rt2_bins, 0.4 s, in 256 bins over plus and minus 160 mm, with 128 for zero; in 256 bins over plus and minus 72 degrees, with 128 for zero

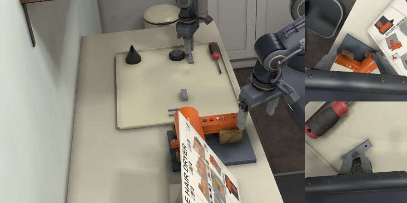R 438 -415 804, 0 0 -100, 50 87 0, 19. L 344 277 978, 10 -18 -98, 88 47 0, 90. Base. Camera 617 1322 1810, -1 -81 -58, -99 7 -9

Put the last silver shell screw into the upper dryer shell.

0 128 128 117 128 128 128 212 128 128 128 128 128 128 47 128 128 128
